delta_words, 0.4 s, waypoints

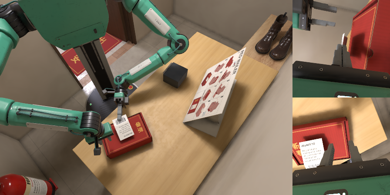R -258 831 264, 0 100 0, -92 0 -39, 36. L -204 858 388, -1 11 -99, -1 99 11, 0. Base. Camera 994, -7 86 51, 100 8 0

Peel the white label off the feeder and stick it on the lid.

R right 1 tipaway 0 L left 12 up 1 near 18 tipaway 1 cw 2 close 1 B500500500
